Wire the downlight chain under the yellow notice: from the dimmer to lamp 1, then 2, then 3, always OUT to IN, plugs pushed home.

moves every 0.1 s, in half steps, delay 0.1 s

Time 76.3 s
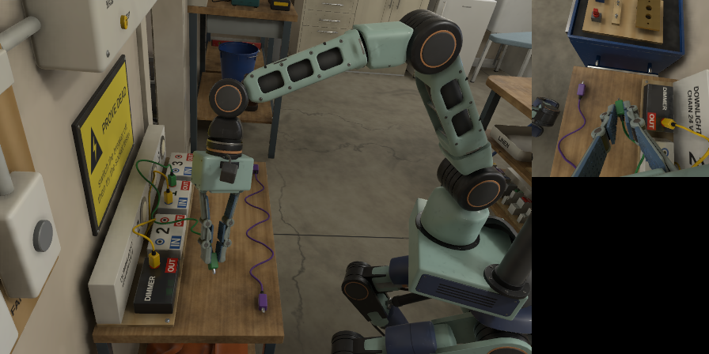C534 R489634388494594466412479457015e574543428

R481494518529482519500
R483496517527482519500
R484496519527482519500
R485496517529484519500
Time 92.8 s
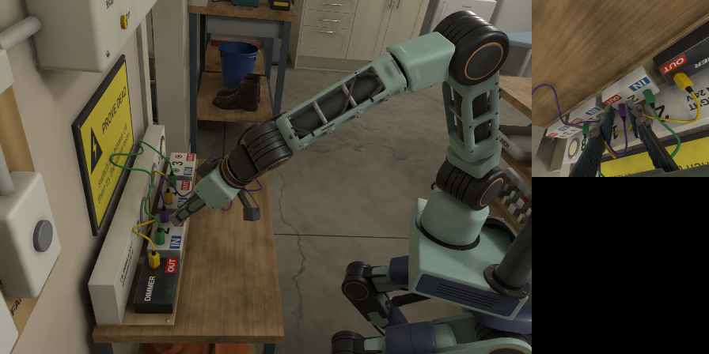C534 R474637415445580526465506407027e585539414

R548476490515476473500
R546480501515476473500
R541486518514476475500
R534494532513476473500
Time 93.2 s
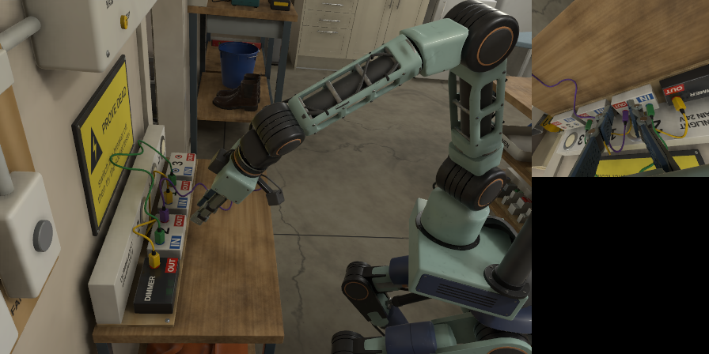C534 R483632415456586527485522404030e589536420

R529498540515476473500
R524500544515476473500
R522500541516476474500
R521500541516476474500
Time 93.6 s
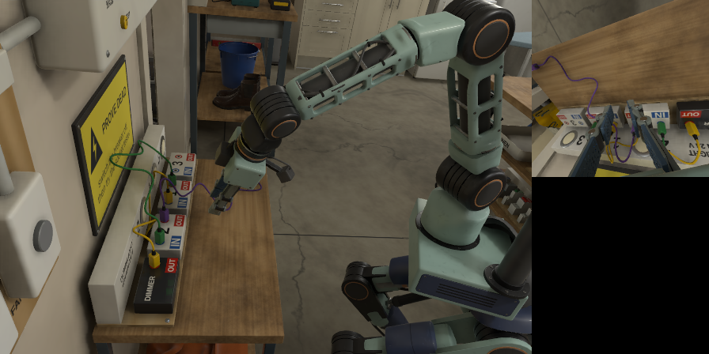C534 R489632424468590530508534406030e589536424

R521502541515474473500
R521502541513476473500
R519502538514476475500
R519500538516476474500
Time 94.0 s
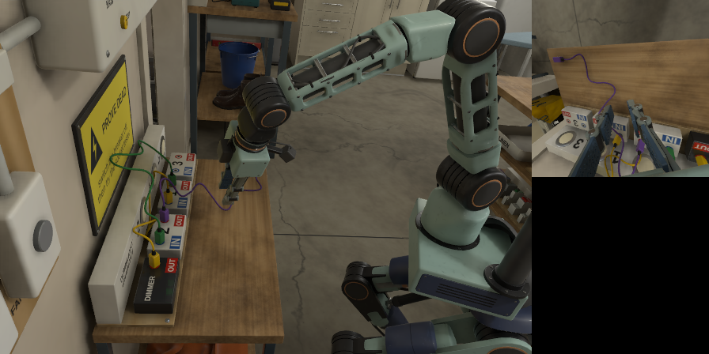C534 R494632433480591535532540414030e586536426

R519500538516476474500
R519502538516476474500
R521502537516476474500
R521502537516476474500
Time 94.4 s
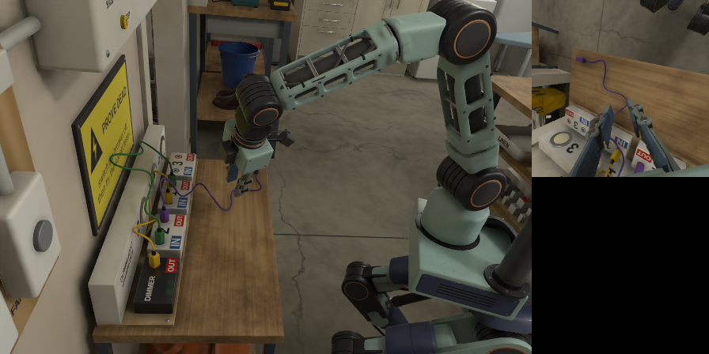C534 R498632441490590543555541427030e584538427

R519500538516476474500
R519502538516476474500
R519502538516476474500
R521504537516476474500
